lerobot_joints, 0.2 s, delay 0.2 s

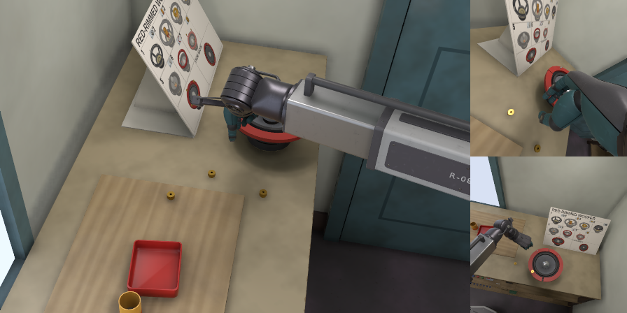R joints 5 87 144 -35 -75 75, 716 -154 148, 0 1 -100, 28 -96 0, 26, tips 15 27 122, 24 67 123, 6 68 123, -9 31 78, -18 32 70. Torso joints 703. Base. Camera 383 818 1059, 23 -68 -70, -92 -37 7
{"j1.pos": 4.9, "j2.pos": 86.8, "j3.pos": 143.8, "j4.pos": -35.2, "j5.pos": -74.7, "j6.pos": 74.9, "grip.pos": 27, "thumb_x.pos": 14.5, "thumb_y.pos": 27.0, "thumb_z.pos": 122.0, "index_x.pos": 23.8, "index_y.pos": 67.3, "index_z.pos": 123.3, "middle_x.pos": 6.3, "middle_y.pos": 67.9, "middle_z.pos": 122.7, "ring_x.pos": -8.5, "ring_y.pos": 31.4, "ring_z.pos": 78.5, "little_x.pos": -18.3, "little_y.pos": 32.0, "little_z.pos": 70.0, "t1.pos": 703.4, "forward.pos": 0.0, "left.pos": 0.0, "turn_left.pos": 0.0}

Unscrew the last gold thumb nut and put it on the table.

{"j1.pos": 9.5, "j2.pos": 86.7, "j3.pos": 172.3, "j4.pos": -35.8, "j5.pos": -96.7, "j6.pos": 104.0, "grip.pos": 28, "thumb_x.pos": 14.7, "thumb_y.pos": 26.7, "thumb_z.pos": 121.7, "index_x.pos": 23.8, "index_y.pos": 67.3, "index_z.pos": 123.3, "middle_x.pos": 6.3, "middle_y.pos": 68.4, "middle_z.pos": 122.7, "ring_x.pos": -8.5, "ring_y.pos": 31.3, "ring_z.pos": 78.4, "little_x.pos": -18.0, "little_y.pos": 32.4, "little_z.pos": 70.5, "t1.pos": 703.4, "forward.pos": 0.1, "left.pos": 0.0, "turn_left.pos": 0.0}
